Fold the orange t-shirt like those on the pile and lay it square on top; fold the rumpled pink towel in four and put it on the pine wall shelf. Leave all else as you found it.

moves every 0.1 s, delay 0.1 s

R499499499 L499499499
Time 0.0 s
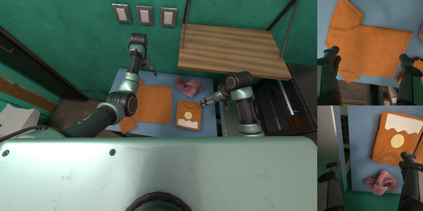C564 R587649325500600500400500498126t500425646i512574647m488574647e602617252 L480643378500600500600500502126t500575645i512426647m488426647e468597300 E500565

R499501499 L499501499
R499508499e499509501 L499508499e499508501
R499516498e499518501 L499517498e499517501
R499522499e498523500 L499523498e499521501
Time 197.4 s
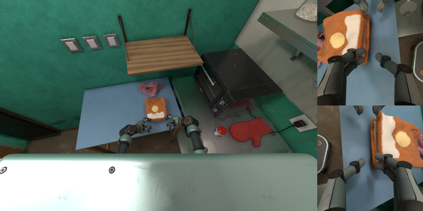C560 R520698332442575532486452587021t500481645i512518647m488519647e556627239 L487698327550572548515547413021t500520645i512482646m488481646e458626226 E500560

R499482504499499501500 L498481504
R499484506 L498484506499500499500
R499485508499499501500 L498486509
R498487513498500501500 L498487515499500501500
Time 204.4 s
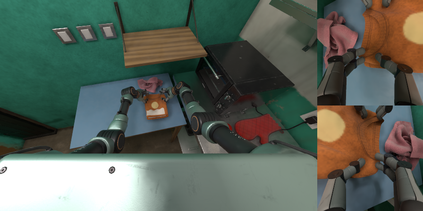C560 R510684383443578526485459590021t500481645i512518647m488519647e553607294 L479684380538582544515541410021t500520645i512482646m488481646e453619277 E500560

Re500501503 Le500502502
R500501499 L501501499
R500501498
L500501499
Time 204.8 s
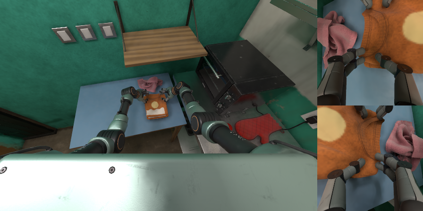C560 R510684383443578526485459590021t500481645i512518647m488519647e553607294 L479684380538582544515541410021t500519645i512482646m488481646e454619277 E500560

R501500498
Re500500502
R500500499t500498501
Lt500501501
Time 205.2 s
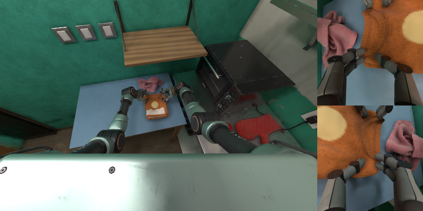C560 R510684383443578526485459590021t500481645i512518647m488519647e554607294 L479684380538582544515541410020t500519645i512482646m488481646e454619277 E500560

hold
hold
hold
hold
hold
Lt500501500
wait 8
Lt500502500
hold
hold
Lt500501500
hold
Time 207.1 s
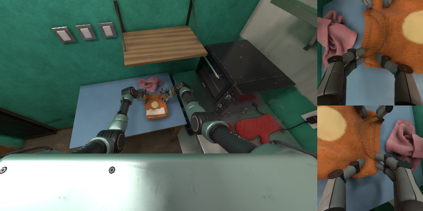C560 R510684383443578526485459590021t500480646i512518647m488519647e553607294 L479684380538582544515541410022t500521645i512482646m488481646e454619277 E500560

R500498498
R500493498499500500500 L500494498499500500500
R500488498498500500500 L500488498t500497499i500502499m500502499
R500486498 L500486498499500499500t500493498i500505499m500505499
R500487497499500501500t500501500 L500487497498501499500t500492497i500506498m500506498
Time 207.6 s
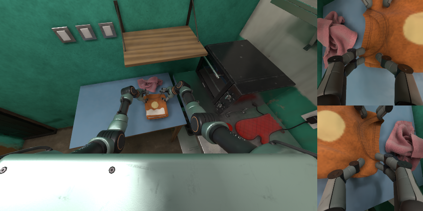C560 R510682382443578525485460590022t500480646i512518647m488519647e553608293 L479682380538582543515540410022t500520645i512482646m488482646e454619276 E500560

R500489496498500501500 L500489497t500501501i500498501m500499501
R501491496498500500500 L500491497499500499500
R501493494497499500500 L501493494498500498500
R500494491497499501500 L502494491497501498500i500498501
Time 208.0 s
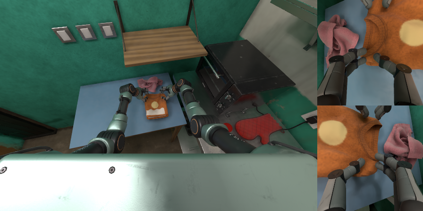C560 R511678382443579523485462591021t500480646i512518647m488519647e553610291 L479678379539583541515538409016t500517645i512483646m488484646e454619276 E500560

R500495486496500501500 L504496484496501497500m500499500
R500496480495500501500 L506497478496501496500t500501500
R500496475495499501500 L507497473496501496500
R501497474495499501500 L507497472496501496500
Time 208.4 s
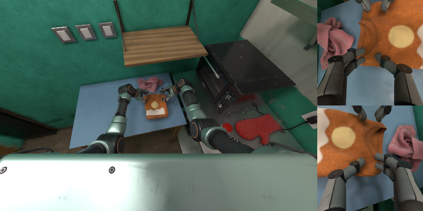C560 R511676376442579518485468594021t500480646i512518647m488519647e553613287 L481676373543583536516532407020t500519645i512481647m488482647e454621272 E500560

R501498476495499501500 L507498474496501496500
R501499480495499501500 L506499477496501496500
R501501485496500501500 L505501483496501497500
R502504490497500500500 L503504488497501498500
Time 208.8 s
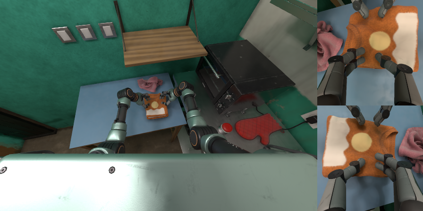C560 R511676366441580511484475595021t500480646i512518647m488519647e553617281 L484676362549582531516526405021t500520645i512481647m488482647e454624265 E500560

R502509492 L501509491498501499500
R502513493498500499500 L500514492498500499500
R502515494498500499500 L501515493498500499500
R501514495498500499500 L501514494
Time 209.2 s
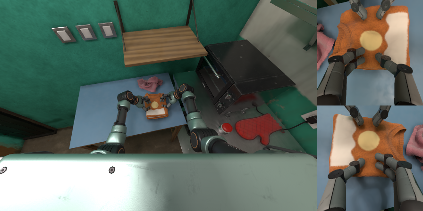C560 R512680362441580508484478596021t500480646i512518647m488519647e553618279 L485680358551582527516522404021t500520645i512481647m488482647e454624262 E500560

R501511497 L500512496499500500500
R501507498499500499500 L500507497498500500500
R500504498 L500503498
R500502498 L500501499
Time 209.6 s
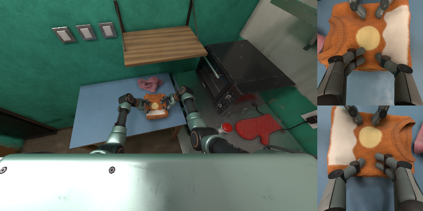C560 R512685361442581507484481597021t500481646i512518647m488519647e554617280 L485685356551582525516519403021t500520645i512481647m488482647e454624263 E500560

hold
Rt500499500
R500497499501500501500 L500498498501500500500
R501495498m500499500 L499495498502500499500
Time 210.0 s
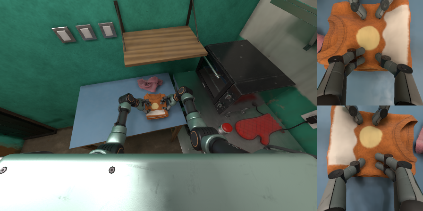C560 R512685361442581506484481597021t500481646i512518647m488519647e554617281 L485685356551582525516519403021t500520645i512481647m488481647e454624263 E500560

R502491497501500501500 L499491497
R503488497501500501500t500499500 L498487497502501499500
R503485497501500501500 L498485496
R504483497501500501500 L498483495501500498500
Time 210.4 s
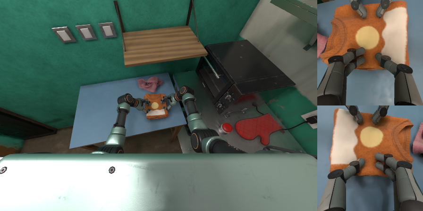C560 R513682361441580508484479597021t500480646i512518647m488518647e554618278 L485682355552581526516521404021t500520645i512481647m488481647e453625261 E500560

R504480496501499501500 L498481495502500498500
R505479496502499502500 L497479495
R505478495 L497478495501500499500
R505478496501500501500 L497478495501500499500
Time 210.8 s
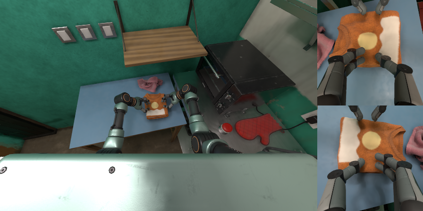C560 R515674359440579509484477596021t500480646i512518647m488518647e555620275 L484674354554580528516523404021t500520645i512481647m488481647e452626257 E500560

R503485497m500501500 L498485496
hold
hold
R500499500
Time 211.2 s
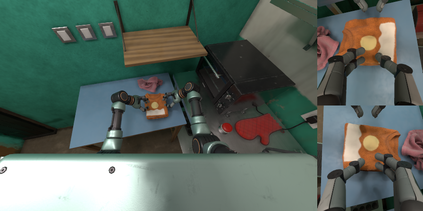C560 R516668359439579510484476596022t500480646i512518647m488519647e556621273 L483668353554579529516524404021t500520645i512481647m488481647e452626256 E500560

hold
hold
B502501500
B509507499
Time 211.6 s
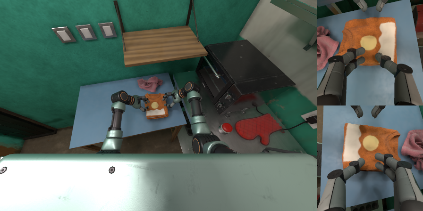C560 R516668359439579509484476596022t500480646i512518647m488519647e556621273 L483668352555579529516524404021t500520645i512481647m488481647e452626256 E500560

B519515498
B529523497
B539529497
B545534497
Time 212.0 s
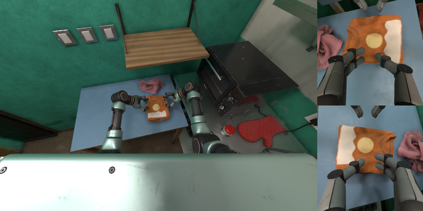C559 R515668360438578510484476596022t500480646i512518647m488519647e554621276 L482668354554579529516524404021t500520645i512481647m488481647e450626259 E500560

B549537496
B549537495
B548537496
L502497496501500500500 B545535496
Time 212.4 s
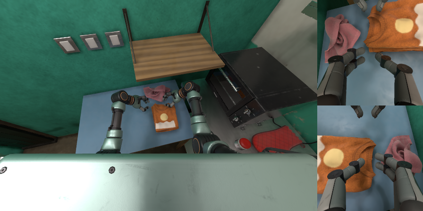C560 R516668359439579509484476596022t500480646i512518647m488519647e556621273 L483669352555579528516523404021t500520645i512481647m488481647e452626256 E500560

L501498497 B540531497
B531523498
B522516498
B512509499
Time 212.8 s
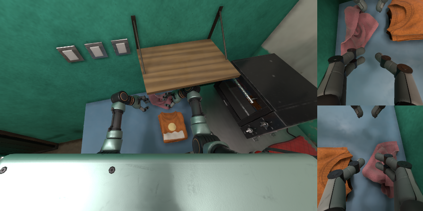C560 R517668358439579509484477596022t500480646i512518647m488519647e557621272 L483669352555578529516524404021t500520645i512481647m488481647e453626254 E500560

hold
hold
hold
hold
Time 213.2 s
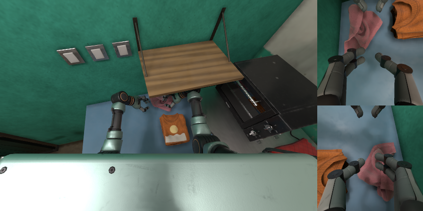C560 R516668358439579509484476596022t500480646i512518647m488519647e556621273 L483668352555579529516524404021t500520645i512481647m488481647e452626255 E500560

hold
hold
hold
hold
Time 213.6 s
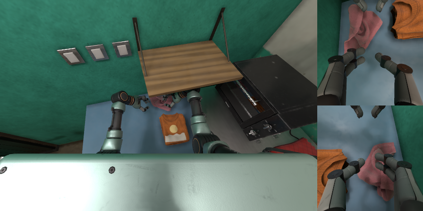C560 R516668359439579509484476596022t500480646i512518647m488519647e556621273 L483669353555579529516524404021t500520645i512481647m488481647e452626256 E500560

hold
hold
L500499500
R500498500e500504502 L500498500e500504502
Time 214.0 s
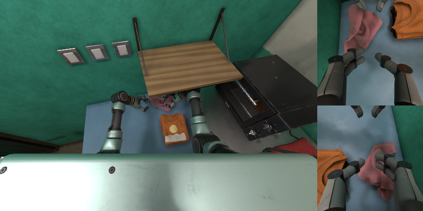C560 R516668359439579509484476596022t500480646i512518647m488519647e556621274 L483668353555579529516524404021t500520645i512481647m488481647e451626256 E500560

Re499509502 Le501510502
Re499514502 Le501514502
Re499515502 Le501516503
Re499516502 Le501517504
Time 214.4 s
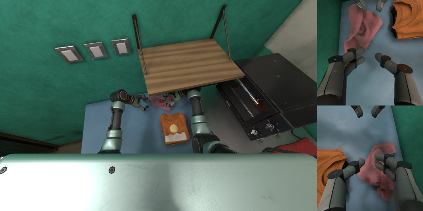C560 R516664359439579509484476596022t500480646i512518647m488519647e556621273 L483665352554579529516524404021t500520645i512481647m488481647e452626256 E500560

Re499515503 L500499499e501516504
R500499499e499513503 Le501514504
R500500499e499510503 Le500511504
Re500506502 L500499500
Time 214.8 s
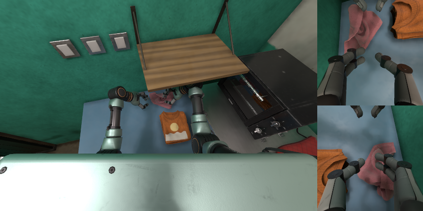C560 R516657359439579509484476596022t500480646i512518647m488519647e555621274 L483658352554579529516524404021t500520645i512481647m488481647e452626257 E500560

hold
hold
hold
hold
R502498499503500499500t500494500i500507500m500506500 L500500502t500508500i500493500m500492500
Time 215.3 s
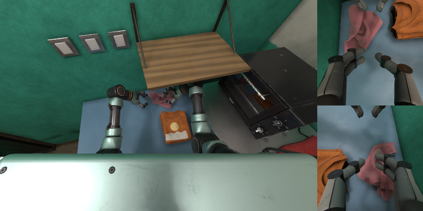C560 R516656359439579509484476596022t500480646i512518647m488519647e555621274 L483656353555579529516524404021t500520645i512481647m488481647e452626258 E500560

R505497499505500498500 L501500506499499500500t500510500i500490500m500490500
R506497499506500497500 L501500509
R506496500507500497500 L501500510498499500500
R507496500508499497500 L501501511498498501500
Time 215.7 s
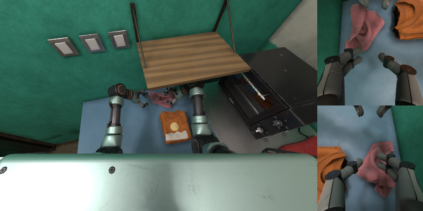C560 R518655359441579514483471594033t500475646i512524647m488524647e555621272 L483656355554579529517523404037t500528645i512474647m488474647e452625260 E500560

R508497500510499496500 L502502512498498501500
R509497500511500495500 L503502514498498500500
R510497500512500495500 L503502516498498500500
R510498501513499494500 L503503516498498501500
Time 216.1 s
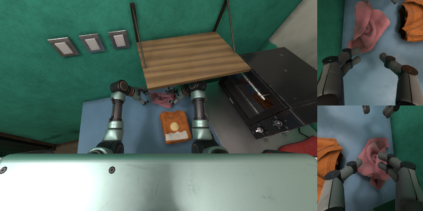C560 R522654360445580525481459589034t500474646i512525647m488525647e555623267 L484657361553580527519520404041t500529645i512471647m488472647e453623266 E500560

R511499502513499494500 L503504517497497501500
R511499502514500494500 L504504517497497502500
R511499502515500494500 L505504516497498503500
R511501502515501496500 L506505516497498505500
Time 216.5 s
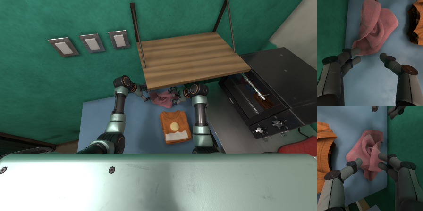C560 R526653361452578540476444579034t500474646i512525647m488525647e555625260 L485659369551582526522516404041t500529645i512471647m488472647e454620274 E500560

R511502503515502498500 L506506515498498506500
R511503503515502498500 L506506514498498506500
R510505503513502499500 L505506512497499506500
R507506503512502499500 L505505510497499505500
